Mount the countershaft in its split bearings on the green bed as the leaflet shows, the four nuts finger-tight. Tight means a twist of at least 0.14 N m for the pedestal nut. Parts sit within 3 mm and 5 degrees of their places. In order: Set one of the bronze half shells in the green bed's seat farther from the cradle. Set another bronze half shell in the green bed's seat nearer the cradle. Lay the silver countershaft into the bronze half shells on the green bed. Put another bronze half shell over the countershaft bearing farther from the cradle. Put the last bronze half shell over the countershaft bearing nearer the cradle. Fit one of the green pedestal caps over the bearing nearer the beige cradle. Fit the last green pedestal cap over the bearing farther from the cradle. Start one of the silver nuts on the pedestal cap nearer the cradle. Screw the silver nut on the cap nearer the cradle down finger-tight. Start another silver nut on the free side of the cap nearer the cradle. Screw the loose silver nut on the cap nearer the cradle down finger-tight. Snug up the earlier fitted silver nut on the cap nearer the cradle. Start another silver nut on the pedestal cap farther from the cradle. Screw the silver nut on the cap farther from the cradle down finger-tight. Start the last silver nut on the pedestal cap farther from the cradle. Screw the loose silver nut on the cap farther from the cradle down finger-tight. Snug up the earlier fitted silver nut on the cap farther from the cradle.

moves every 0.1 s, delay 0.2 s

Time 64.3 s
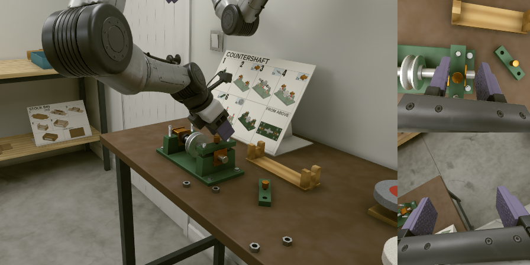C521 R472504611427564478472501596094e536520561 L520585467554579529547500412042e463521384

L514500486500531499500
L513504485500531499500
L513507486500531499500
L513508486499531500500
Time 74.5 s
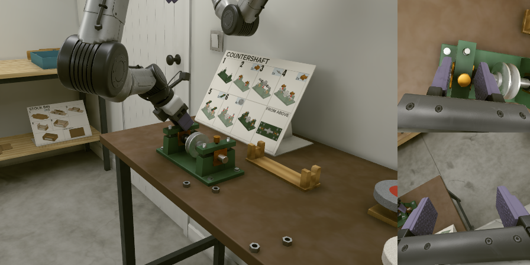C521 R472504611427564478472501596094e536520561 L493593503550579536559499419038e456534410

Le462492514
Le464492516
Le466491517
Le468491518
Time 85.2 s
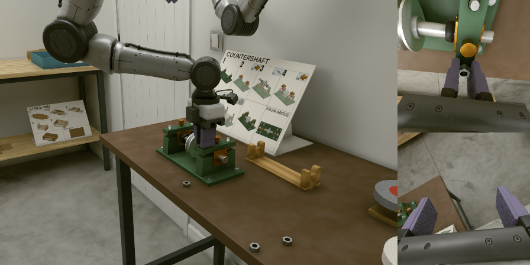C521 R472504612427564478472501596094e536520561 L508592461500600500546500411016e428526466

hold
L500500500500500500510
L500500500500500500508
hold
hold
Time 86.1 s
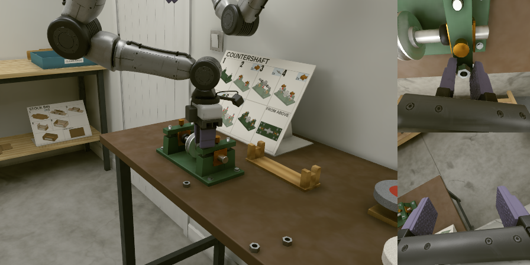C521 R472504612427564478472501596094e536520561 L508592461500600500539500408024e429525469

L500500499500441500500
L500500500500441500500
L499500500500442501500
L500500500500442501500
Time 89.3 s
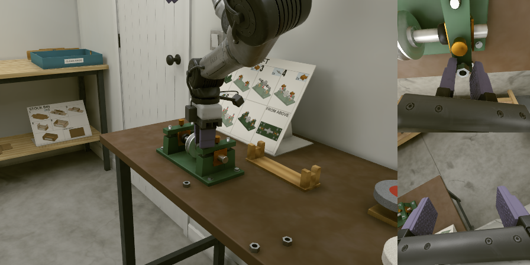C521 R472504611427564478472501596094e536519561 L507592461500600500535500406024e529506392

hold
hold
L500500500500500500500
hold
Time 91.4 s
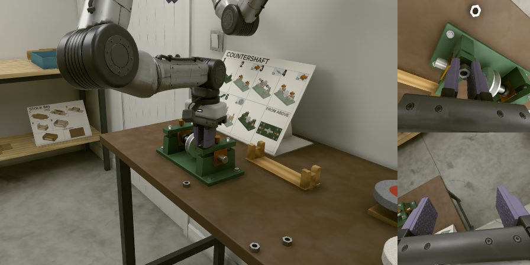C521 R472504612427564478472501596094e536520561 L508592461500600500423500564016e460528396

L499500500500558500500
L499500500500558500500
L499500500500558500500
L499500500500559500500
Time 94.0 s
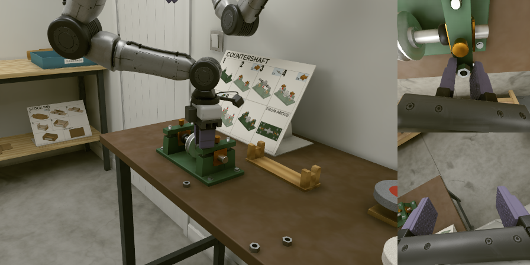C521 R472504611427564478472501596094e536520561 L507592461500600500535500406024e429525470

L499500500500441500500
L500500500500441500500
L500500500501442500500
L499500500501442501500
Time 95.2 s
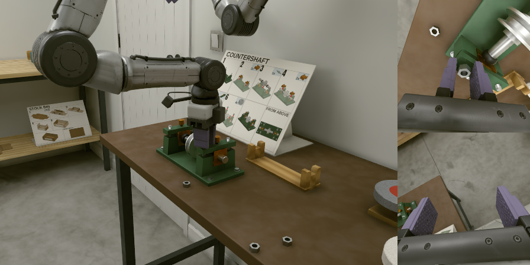C521 R472504611427564478472501596094e536520561 L507592461500600500537500593024e441531415

L500500500500441501500
L500500500500441501500
L501500500501442500500
L500500500501442500500
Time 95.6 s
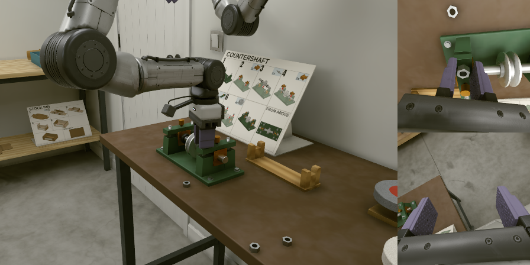C521 R472504612427564478472501596094e536520561 L507592461500600499456501590024e453530402

L500500500500442500500
L501500500500442500500
L500500500500442501500e545489483
L500500500500442501500
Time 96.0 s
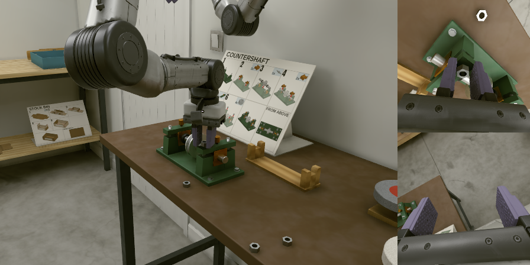C521 R472504611427564478472501596094e536520561 L507592461501600500404501527024e469526391

L500500500500442500500
L501499500500442500500
L501499500500442500500
L500500501500442501500e557480503
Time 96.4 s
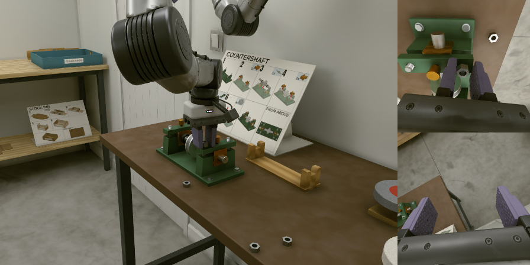C521 R472504612427564478472501596094e536520561 L507592461500600500415500447024e489521385

L500500500500442501500
L500500500500442501500
L501500500500445500500e553479518
L500500500500465500500
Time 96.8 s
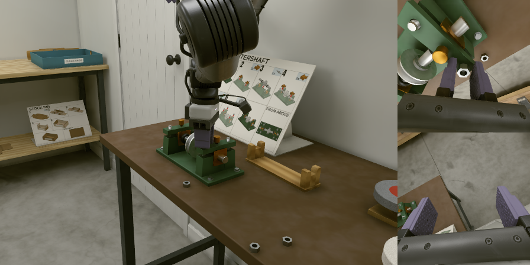C521 R472504611427564478472501596094e536519561 L507592461500600500483500401024e513513387

L499500500500486501500
hold
L500500501500501500476
hold
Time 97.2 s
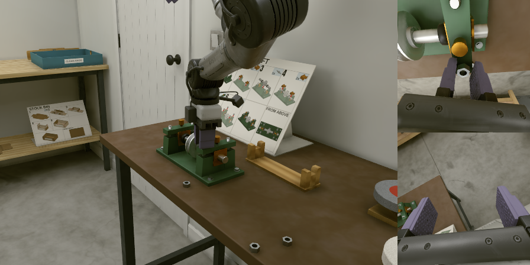C521 R472504611427564478472501596094e536520561 L507592461500600500535500406024e528507392

hold
hold
hold
hold
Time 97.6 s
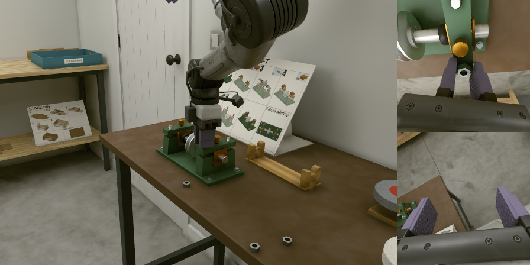C521 R472504611427564478472501596094e536520561 L507592461500600500534500406020e527507392

L500500500500504500500
L500500500501523500500
L500500500501544500500
L500500500500556500500e443522482
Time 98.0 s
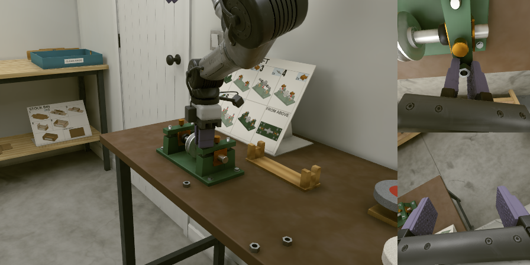C521 R472504611427564478472501596094e536520561 L507592461500600500533500405016e527507392

L500500500500558500500
L501500500500559500500
L500500500500559500500
L500500499500558500500e441518505
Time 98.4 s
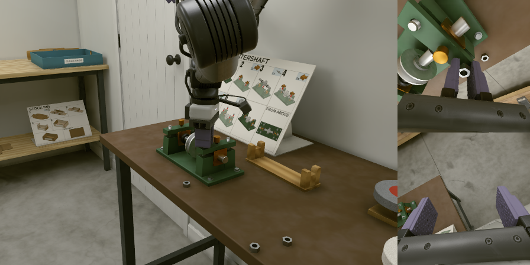C521 R472504612427564478472501596094e536520561 L507592461500600500463500407016e507515385

L500500499500558500500
L500500499500558500500
L500500499500558500500
L500500499500558500500
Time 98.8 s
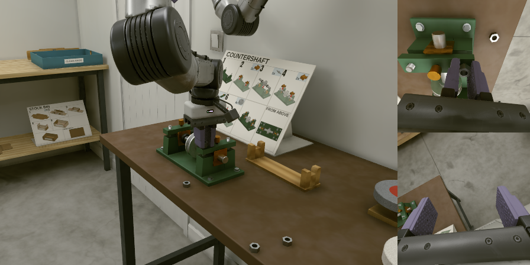C521 R472504612427564478472501596094e536520561 L507592461500600500406500466016e483523387

L499500499500559500500
L499500499500559500500
L499500499500558500500
L499500499500558500500
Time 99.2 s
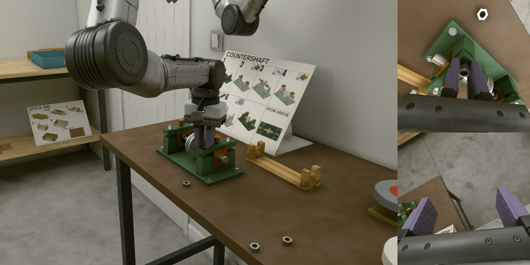C521 R472504612427564478472501596094e536520561 L508592461500600500412500547016e464528394

L499500499500558501500
L498500499500558501500
L498500500500558500500e470504535
L498500500500559500500
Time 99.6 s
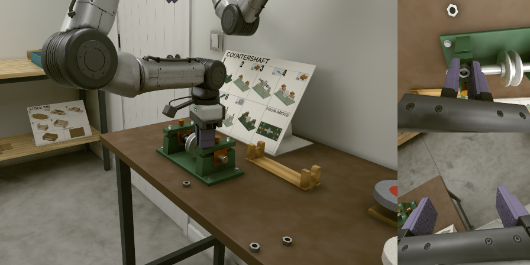C521 R472504612427564478472501596094e536520561 L508592461500600500475500597016e450530405

L498500500500559501500
L498500500500558501500
L499500501500558500500
L499500501500558500500
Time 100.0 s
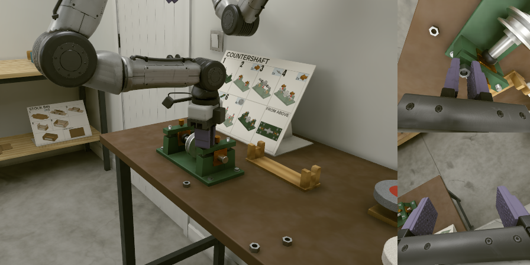C521 R472504612427564478472501596094e536520561 L508592461500600500556500583016e439531419

L499500501500559500500
L499500501500559500500
L499500501500558500500
L500500501500558500500
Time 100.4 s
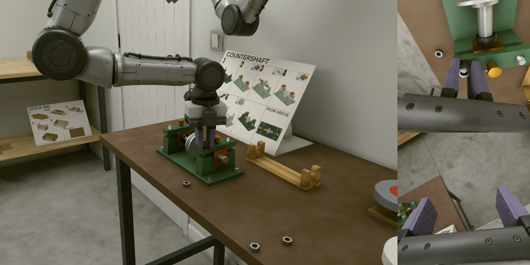C521 R472504612427564478472501596094e536520561 L508592461500600500599500514016e431531435

L500500501500559500500
L500500501500559500500
L500500501501555500510
L500500501500535500508
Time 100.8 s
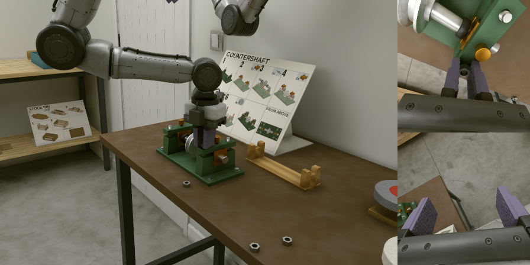C521 R472504612427564478472501596094e536520561 L507592461500600500577500436016e428528455

L500500500500514500500
hold
hold
hold
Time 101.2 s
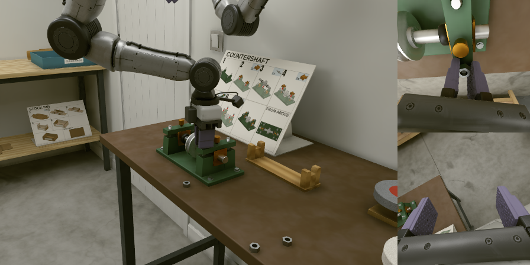C521 R472504612427564478472501596094e536520561 L507592461500600500534500406016e429525469

hold
hold
L501499501
hold
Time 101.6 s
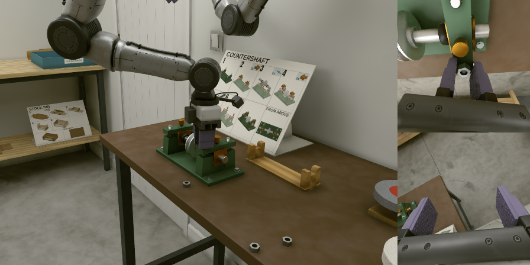C521 R472504611427564478472501596094e536520561 L507593461500600500534500406024e429525469

hold
L501500500500477500500
L501500500500453500500
L500500498500442500500
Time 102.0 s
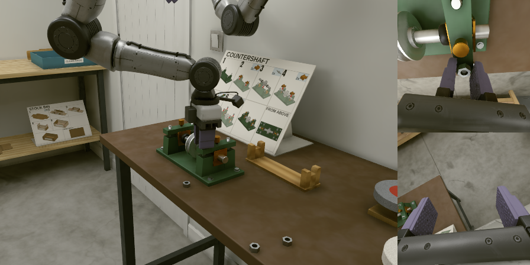C521 R472504612427564478472501596094e536520561 L507592461500600500537500407024e429525469

L499500500500441500500
L500500500500441500500
L500501500500442500500
L500501499501442500500
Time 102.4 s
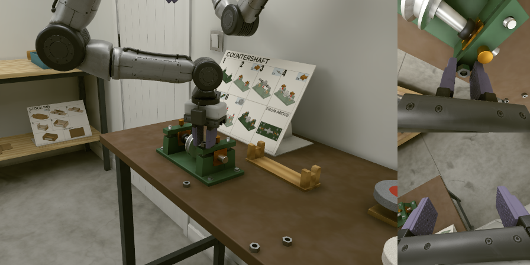C521 R472504612427564478472501596094e536520561 L507592461500600500593500463024e428529451

L500500500501442500500
L500500500500442500500
L500500500500442500500
L500500500500442501500
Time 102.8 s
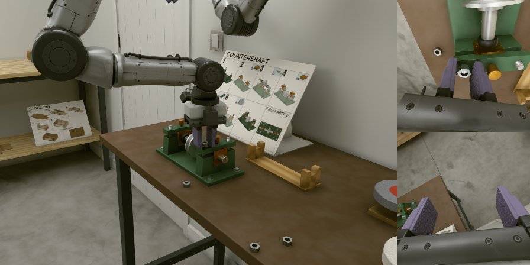C521 R472504611427564478472501596094e536520561 L507592461500600500590500544024e433531432

L500500499500442501500
L500500500500441500500
L500500500501441500500
L500500500501442500500
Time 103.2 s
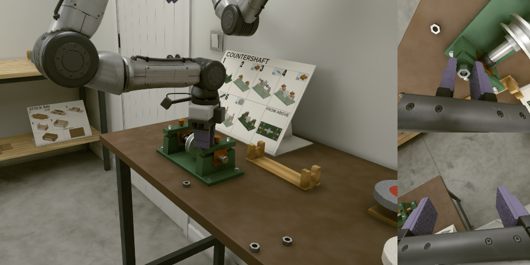C521 R472504612427564478472501596094e536520561 L507592461500600499527501596024e441531416

L501500500500442500500
L500500500500442500500
L500500500500442501500
L501500500500442501500
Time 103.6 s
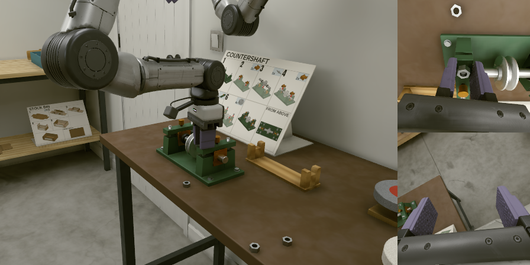C521 R472504611427564478472501596094e536520561 L507592461501600500447501585024e452530403

L501500500500441500500
L500500500500441500500
L500499500500442500500
L501499501501442501500
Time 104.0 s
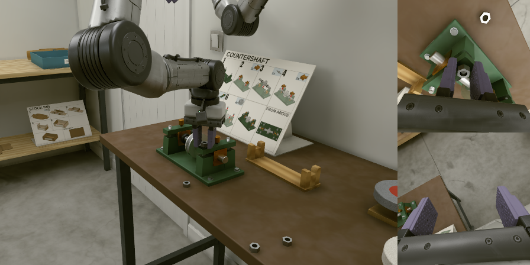C521 R472504612427564478472501596094e536520561 L507593461501600500401501517024e468527392

L500500500500442501500
L500500500500442500500
L500500500500442500500e554482497
L500500500500442501500
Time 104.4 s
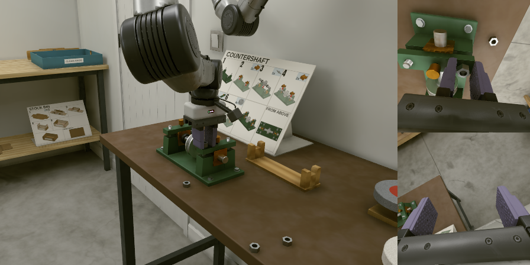C521 R472504611427564478472501596094e536520561 L507592461500600500422500438024e489521385

L500500500500442501500
L501500501500442500500e558478514
L500500500500446500500
L500500500500465501500
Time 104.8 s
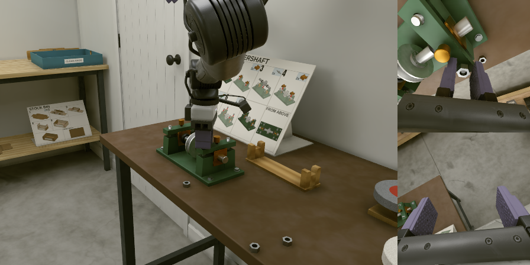C521 R472504611427564478472501596094e536520561 L507592461500600500494500400024e513513387

hold
hold
L499499501500500500476
hold
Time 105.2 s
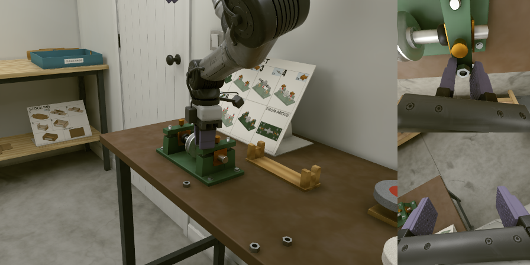C521 R472504611427564478472501596094e536520561 L507593461500600500535500406024e528507392

L500500500
hold
hold
hold
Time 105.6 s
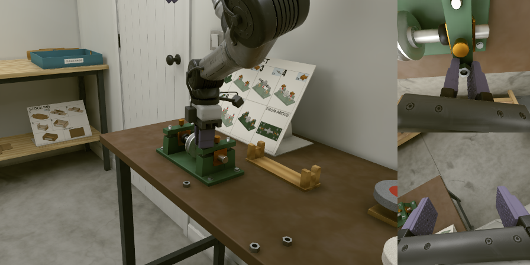C521 R472504611427564478472501596094e536520561 L507592461500600500535500406016e528507392

L500500500500504500500
L500500500500524500500
L500500500500545500500e453519482
L500500500500556500500
L500500500500558500500
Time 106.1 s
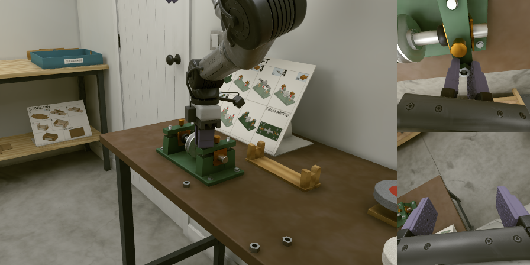C521 R472504612427564478472501596094e536520561 L507592461500600500523500403016e525508391

L500500500500559500500e440521494
L500500500500559500500
L500500499500558500500
L500500499500558500500
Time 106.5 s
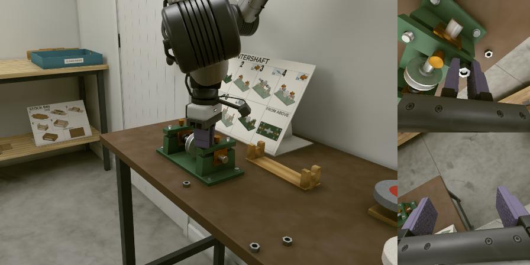C521 R472504612427564478472501596094e536520561 L507592461500600500444500417016e501518385

L500500499500559500500e446515514
L500500499500559500500
L499500499499559500500
L499500499499558500500
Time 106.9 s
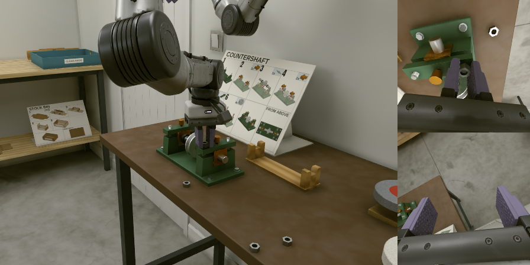C521 R472504612427564478472501596094e536520561 L507592461500600500401500485016e478524388

L499500499500558500500
L499500499500559500500
L499500499500559500500
L498500499500559500500
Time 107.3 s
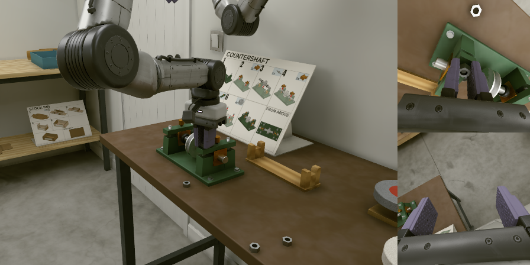C521 R472504612427564478472501596094e536520561 L508592461500600500423500564016e460529397

L498500500500558501500
L498500500500558501500
L498500500500559501500
L498500500500559501500e475501539
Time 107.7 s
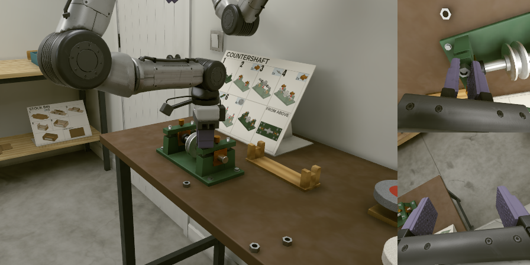C521 R472504612427564478472501596094e536520561 L508592461501600500496500600016e447531408

L498500500500559500500
L498500501500559500500
L499500501500558500500
L499500501500558501500
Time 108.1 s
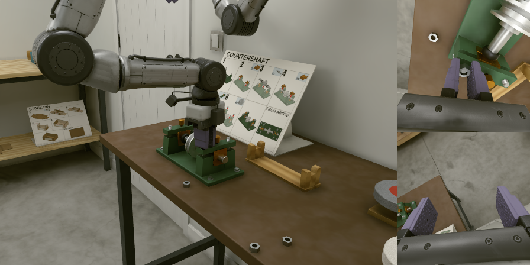C521 R472504612427564478472501596094e536520561 L508593461500600500572500570016e437531423

L499500501500559500500
L499500501500559500500
L500500501500559500500
L500500501501559500500
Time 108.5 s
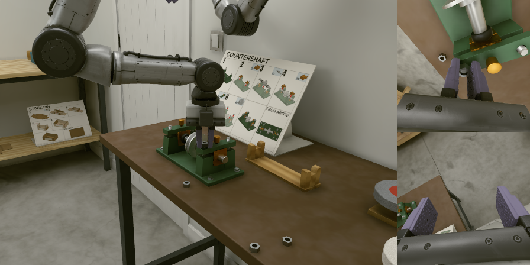C521 R472504612427564478472501596094e536520561 L507593461500600500600500494016e430530440

L500500501501559500500
L500500501500555500510
L500500501500535500508
L500500501500514500500
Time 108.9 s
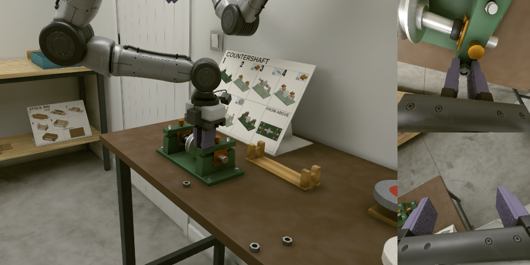C521 R472504612427564478472501596094e536520561 L507593461500600500562500421016e428527461

hold
hold
hold
hold
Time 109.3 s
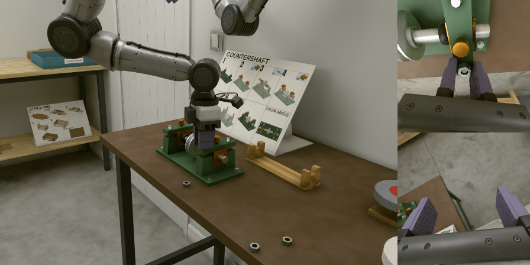C521 R472504611427564478472501596094e536520561 L507593461500600500534500406024e429524470

L501500500
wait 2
L500500500500477500500
L500500500500453500500
L500500498500442500500e497512443
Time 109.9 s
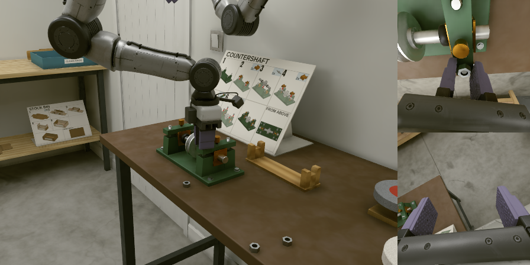C521 R472504611427564478472501596094e536520561 L507593461500600500535500406024e429525470

L500500500500441500500
L500500500500441500500
L499500500500442500500
L500500500501442501500
